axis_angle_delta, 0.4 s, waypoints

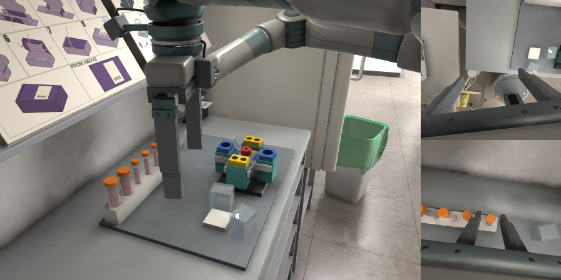R 827 -272 1025, 53 -13 -84, -25 -97 0, 44. L 635 204 1230, 0 0 -100, 0 -100 0, 128. Base. Camera 523 620 1484, 15 -88 -45, -99 -16 -2

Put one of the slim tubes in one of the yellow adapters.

right position: 0.0 0.0 0.1; gripper: 2.6
left position: 0.0 0.0 0.0; rotation: -0.78 -0.61 0.08 0.1
base: 0.0 0.0 0.0
